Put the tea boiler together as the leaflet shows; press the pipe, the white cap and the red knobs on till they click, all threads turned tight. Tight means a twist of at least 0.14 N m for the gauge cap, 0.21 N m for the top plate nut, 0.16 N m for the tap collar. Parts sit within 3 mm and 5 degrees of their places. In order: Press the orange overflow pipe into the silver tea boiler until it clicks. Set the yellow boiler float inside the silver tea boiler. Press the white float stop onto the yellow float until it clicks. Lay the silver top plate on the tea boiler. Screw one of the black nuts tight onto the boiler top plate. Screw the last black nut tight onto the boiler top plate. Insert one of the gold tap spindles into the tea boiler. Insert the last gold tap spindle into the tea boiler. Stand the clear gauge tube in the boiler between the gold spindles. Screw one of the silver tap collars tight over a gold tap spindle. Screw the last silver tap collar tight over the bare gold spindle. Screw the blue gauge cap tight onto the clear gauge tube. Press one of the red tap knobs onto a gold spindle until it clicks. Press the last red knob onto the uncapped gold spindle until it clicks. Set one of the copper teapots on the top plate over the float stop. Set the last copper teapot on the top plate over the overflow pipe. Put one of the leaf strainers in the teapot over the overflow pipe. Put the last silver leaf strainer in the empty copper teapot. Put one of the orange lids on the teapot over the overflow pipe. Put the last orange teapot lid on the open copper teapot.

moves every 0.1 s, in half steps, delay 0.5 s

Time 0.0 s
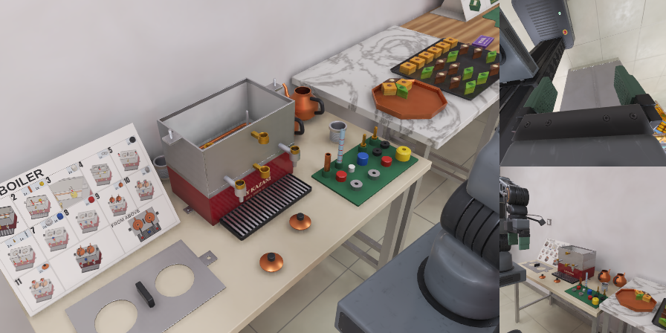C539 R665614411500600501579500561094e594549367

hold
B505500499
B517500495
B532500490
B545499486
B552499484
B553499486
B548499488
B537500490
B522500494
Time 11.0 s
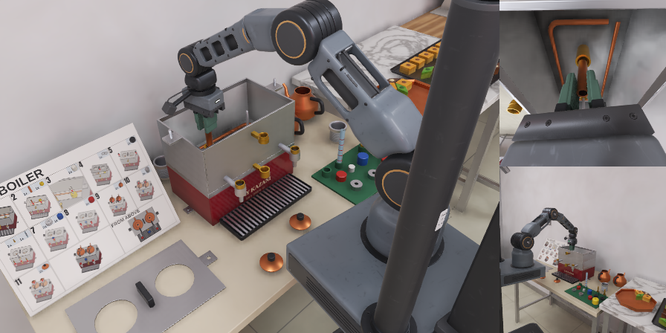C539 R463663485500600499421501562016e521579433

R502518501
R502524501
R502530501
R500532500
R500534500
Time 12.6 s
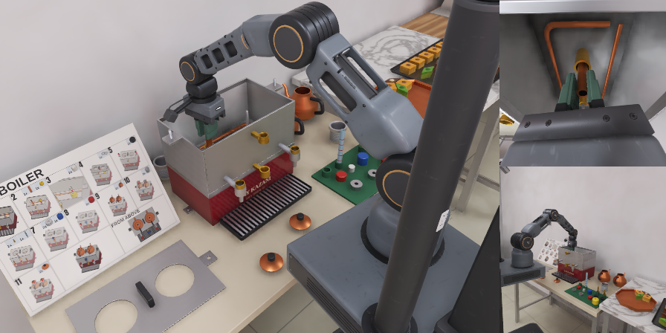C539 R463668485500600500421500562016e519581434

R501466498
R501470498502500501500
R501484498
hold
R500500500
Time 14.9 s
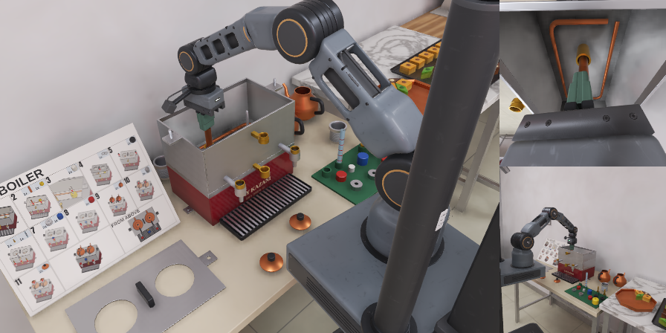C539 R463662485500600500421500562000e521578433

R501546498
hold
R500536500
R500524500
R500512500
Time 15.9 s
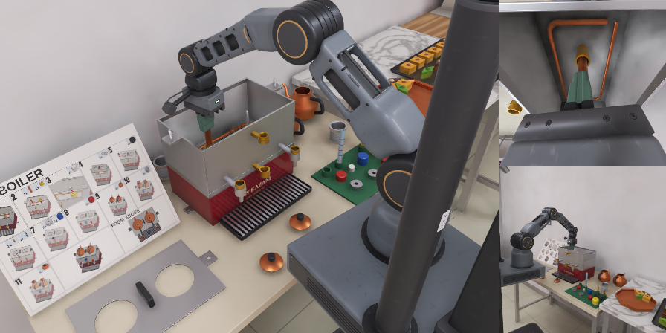C539 R463663485499600500421499562000e521578433

hold
hold
R503484499500500500540
R510468503500502500540
R541462508500510500540
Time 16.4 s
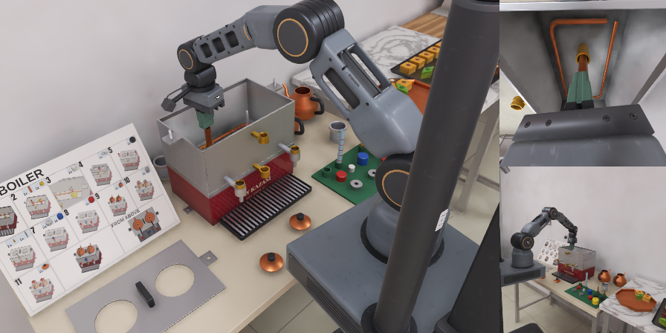C539 R463660485500600500421500562000e521577432

R578466515500518500540
R608472522500524500540
R622476525500530500540
R627478525498532499540
R628480526498530499500
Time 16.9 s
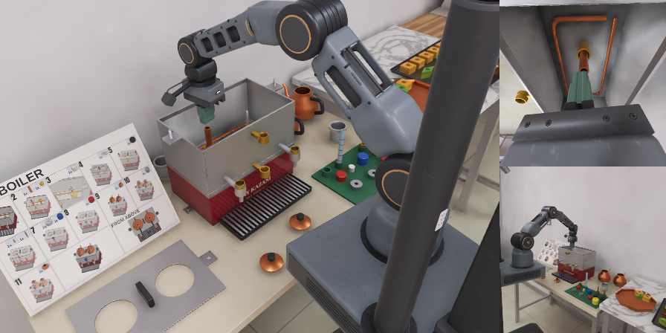C539 R464656485500600500422500563000e522576432

R628484526501530498500
R628490526501530498500
R628500526498530499500
R629512529498532499500
R628524528501532498500
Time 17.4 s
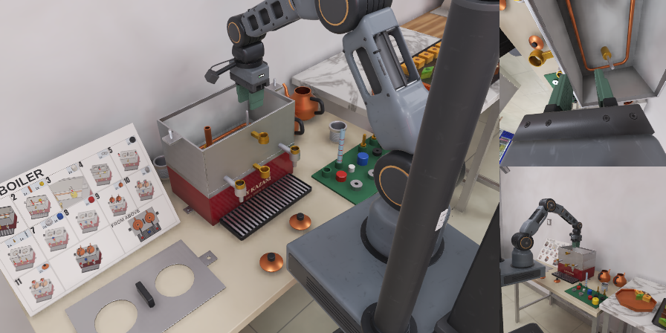C539 R495648492499600500441500581042e539564429

R624534526501530498500
R620546524501528498500
R618556525501528498500
R613568525500528500500
R609574525500526500500
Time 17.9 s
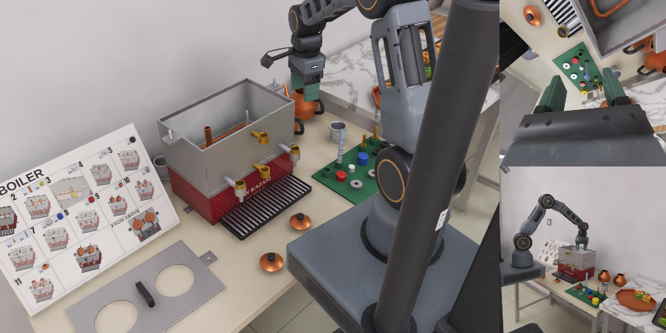C539 R531648499499600500467500595060e553558428

R605578523501524498500
R603580522501524498500
R603582522501524498500
R604582525500526500500
R604582525500526500500
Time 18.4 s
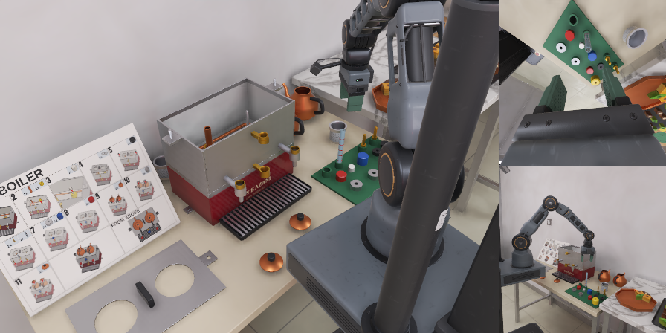C539 R563663506499600500494500600060e564562436

R601582523501524498500
R583584518501520498500
R561582513501514498500
R532564508
R512544504501502498500
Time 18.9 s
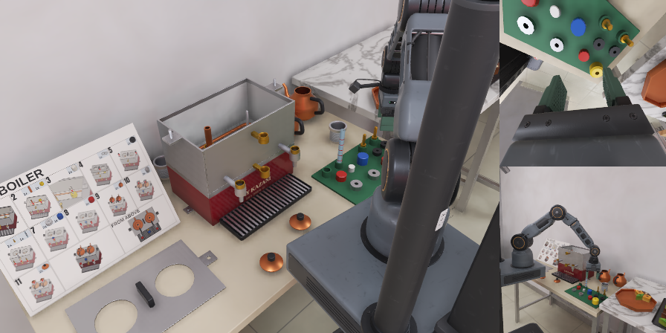C539 R592685513499600500518501598060e578576450

R502524501
R499510502
hold
hold
hold
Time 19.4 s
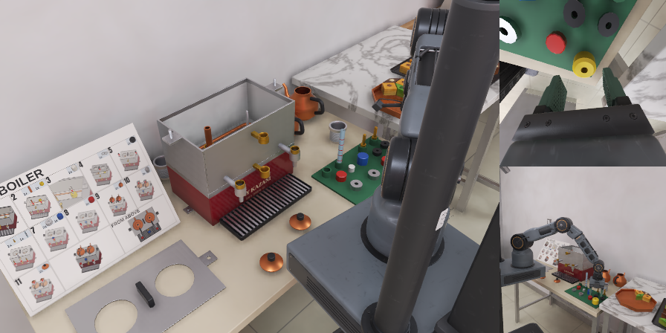C539 R609704516500600500530500595060e589594458

R500510500
R500520500
R500530500
R499532502
R500530500
R500522500
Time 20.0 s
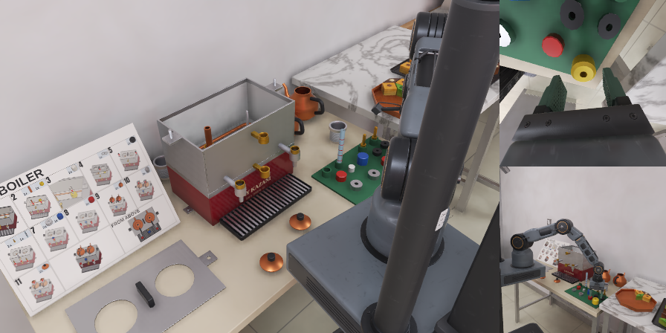C539 R609706516500600500531500595060e590596460

R500512500
hold
hold
R500500500499500502460
R500500500499500502460
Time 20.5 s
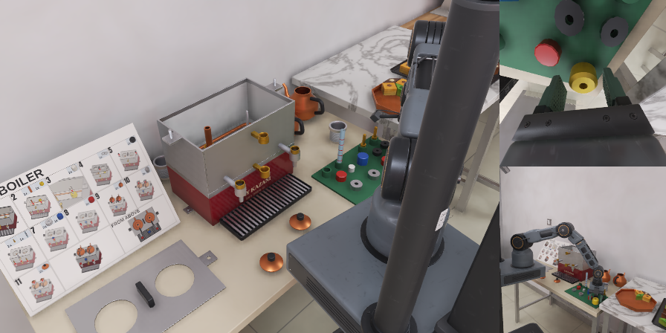C539 R608714516500600500531500595060e590601462

R500500500500500500460
hold
R500500500500500500460
R500500500500500500460
R500500500500500500490
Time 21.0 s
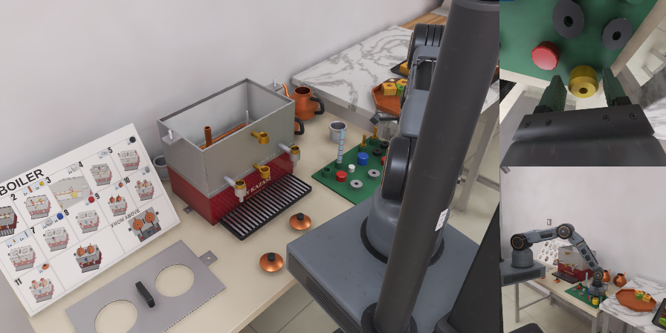C539 R609715517500600500531500595060e591603462

R500496500500500500490
R500490500500500500490
R500482500
R500472500
R500444500
R496416500
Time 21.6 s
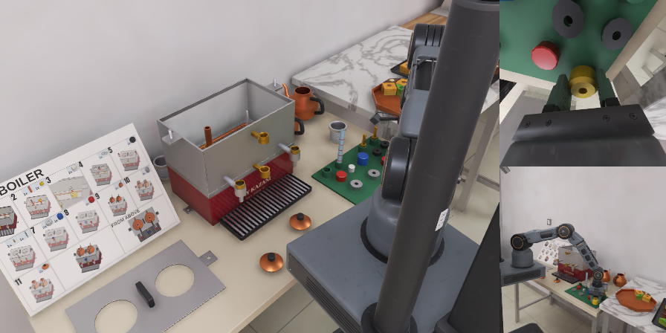C539 R608715517500600500531500595042e591603462

R483396498500498500500
R468388497500494500500
R450388497500488500500
R434396497497486501500
R419408496497484501500
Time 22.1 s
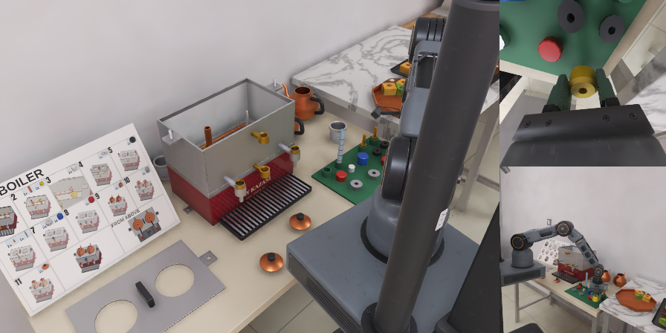C539 R609708517500600500531500595042e590597460

R408418495500480500500
R402422494500480500500
R402422494499480502500
R401426496499478502500
R396430496500478500500
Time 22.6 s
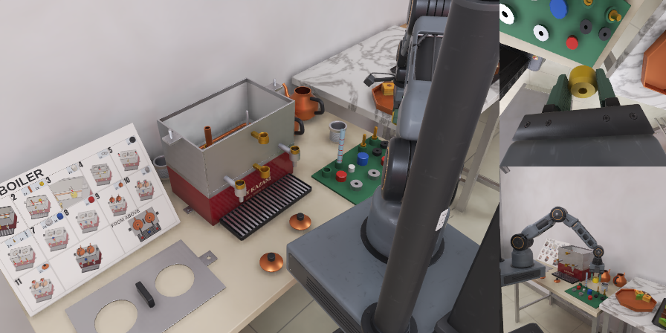C539 R598678516500600500523500597042e581577450

R392438496500478500500
R387448496499476502500
R383462496499476502500
R379476494500476500500
R375490494500474500500
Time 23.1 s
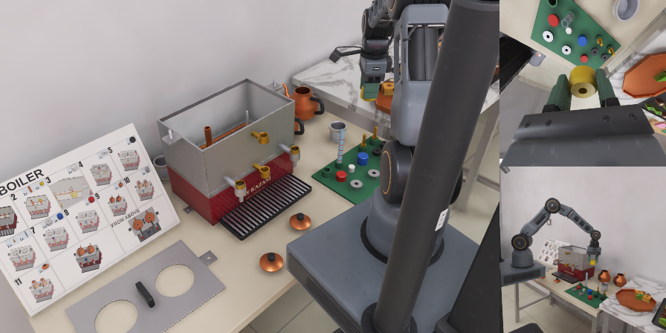C539 R571656514500600500504500600042e568565440

R375504494499474502500
R377514495499474502500
R377522495500474500500
R377526495502474501500
R381528495501476503500
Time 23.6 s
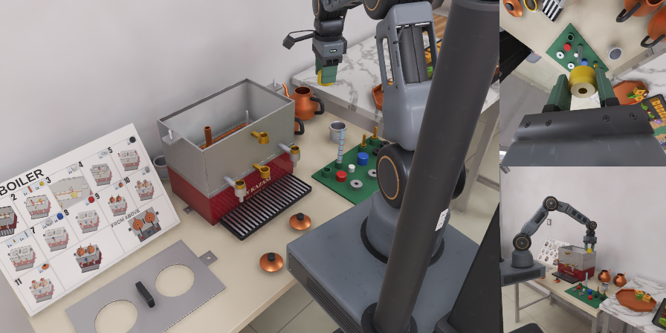C539 R539643512500600500482500598042e557562435

R403536497499480502500
R427546498500484500500
R461544498
R489534499501498503500
R502520501
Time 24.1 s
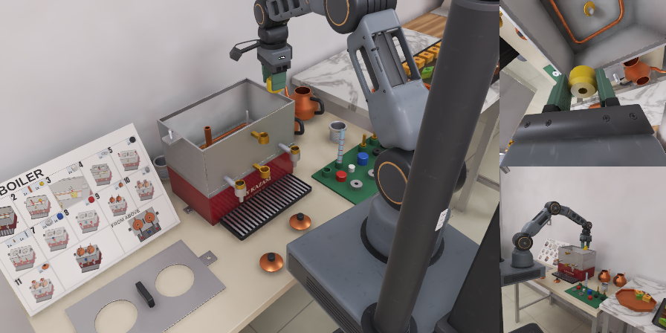C539 R505647510501600500458500591042e542569439

R501510503500500500500
hold
hold
hold
hold
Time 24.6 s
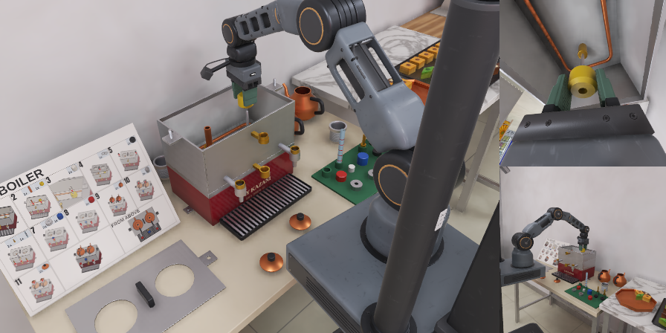C539 R488657508500600500447500585042e533578442

R501506498
R502510496
R502512496
R501514498
R500522500
R501532503
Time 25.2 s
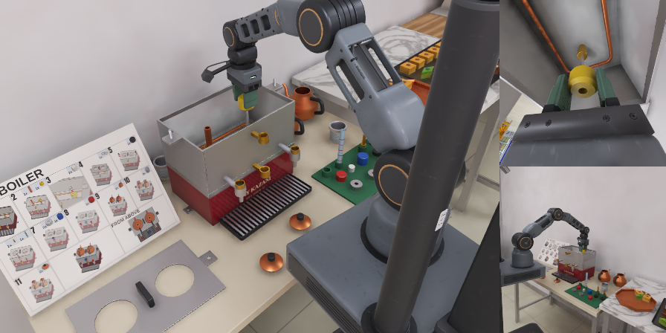C539 R488659509500600500447500585042e532578443

R502542501
R500546500
R500540500
R500530500
R501522498
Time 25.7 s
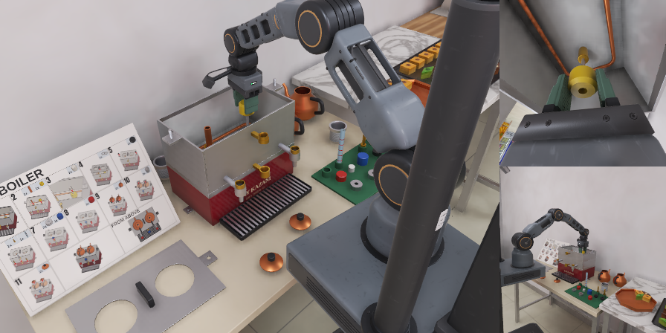C539 R488664508500600500447500585042e532579443

R500514500
R500508500
R500506500
hold
hold
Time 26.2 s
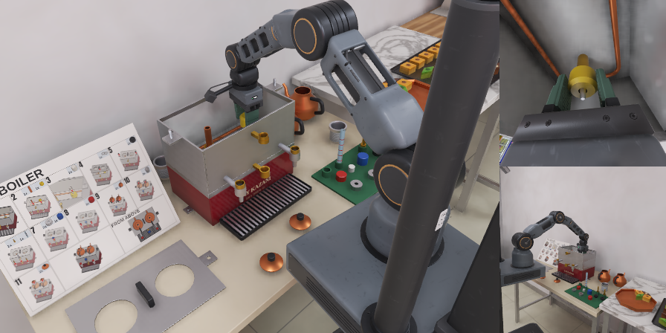C539 R489674508500600500447500585042e530584446

hold
R500500500500500500512
hold
hold
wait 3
R500492500
